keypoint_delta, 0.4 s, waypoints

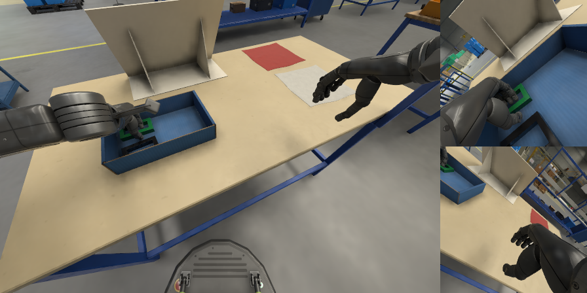R 261 231 280, -4 100 8, -43 -9 90, 51, tips 15 14 124, 21 80 125, 4 80 125, -13 81 122, -27 83 110. L -256 352 309, -5 99 13, 35 14 -93, 25, tips 15 -25 124, 21 -66 126, 4 -65 125, -13 -66 122, -28 -68 109. Base. Head 0 39. Camera 374, 0 82 58, 100 0 0

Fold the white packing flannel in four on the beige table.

R500500500502500496498499504t500500500i500501500m500500500r500500500l500500500 L500460500501500494503499504t500499500i499498500m499498500r500498500l500498500 B500500500
